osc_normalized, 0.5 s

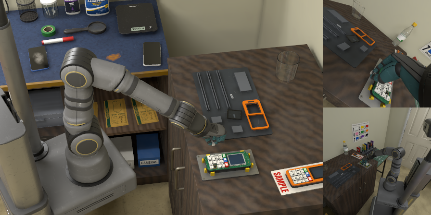R 405 -178 56, 7 16 -98, 91 -41 0, 0, tips 13 31 105, 13 50 105, 6 37 57. Base. Camera -300 -1044 1305, 37 61 -70, 85 -53 -1

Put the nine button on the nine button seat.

[-0.167, -0.304, -0.061, 0.000, 0.000, 0.000, 0.99, 0.000, 0.000, 0.000, 0.000, 0.000, 0.000, 0.000, 0.000, 0.000, 0.000, 0.000, 0.000]
